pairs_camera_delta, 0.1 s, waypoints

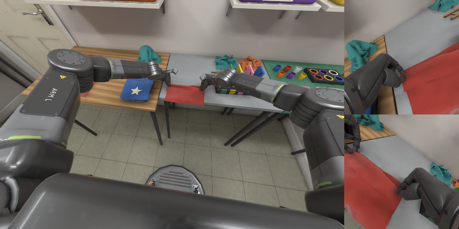R 191 -169 736, -19 46 87, -7 -89 46, 0, tips 15 38 125, 17 51 125, 6 45 63, -10 43 56, -22 42 51. L -20 -200 760, 22 51 83, -14 86 -49, 0, tips 16 -39 123, 17 -54 124, 7 -45 63, -10 -43 56, -22 -42 51. Base. Head 8 54. Camera 555, -1 -53 -85

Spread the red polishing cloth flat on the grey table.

R: position x=+0 y=-1 z=-2 grip=+1 thumb thumb_x=+1 thumb_y=-5 thumb_z=-1 index index_x=-1 index_y=+11 index_z=+1 middle middle_x=+0 middle_y=+0 middle_z=+7 ring ring_x=+0 ring_y=-1 ring_z=+3 little little_x=+1 little_y=-1 little_z=+3 | L: position x=+0 y=-1 z=-2 grip=+1 thumb thumb_x=-1 thumb_y=+8 thumb_z=+1 index index_x=-2 index_y=-9 index_z=+1 middle middle_x=+0 middle_y=+1 middle_z=+4 ring ring_x=+0 ring_y=+1 ring_z=+4 little little_x=+1 little_y=+2 little_z=+5 | base forward=+1 left=+0 turn_left=+0.0 | head pan=+0.0 tilt=-0.1
